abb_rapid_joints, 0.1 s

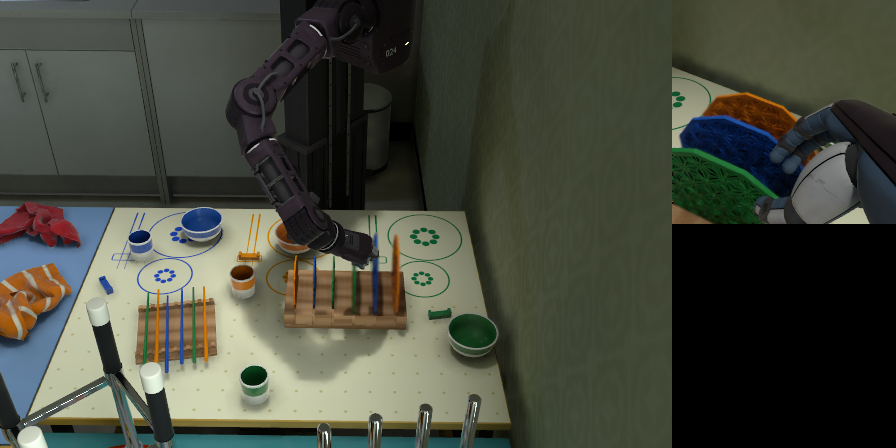R joints 11 79 -43 72 140 -63 -69, 327 -405 194, -30 36 -88, 77 64 -1, 28, tips 13 19 104, 20 60 105, 5 59 105, -8 34 55, -18 33 50. Torso joints 813. Base. Camera 1053 -1333 1177, -51 61 -61, 76 65 1
MoveAbsJ [10.8,79.1,-42.8,72.5,140.4,-62.7,-69.5], vmax, fine, tool0;
g_MoveTo 27.6;
Set_thumb [12.7,19.2,104.3];
Set_index [19.8,59.5,105.2];
Set_middle [5.5,59.4,105.4];
Set_ring [-8.1,34.1,55.2];
Set_little [-18.2,33.1,49.5];
Set_torso [812.6];
Set_base [0.0,0.0,0.0];

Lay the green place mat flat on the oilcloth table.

MoveAbsJ [8.8,77.7,-42.9,71.8,141.4,-61.0,-71.5], vmax, fine, tool0;
g_MoveTo 24.0;
Set_thumb [12.7,20.3,104.3];
Set_index [19.9,59.5,106.2];
Set_middle [5.5,58.4,105.4];
Set_ring [-8.9,34.1,55.5];
Set_little [-18.1,33.1,49.6];
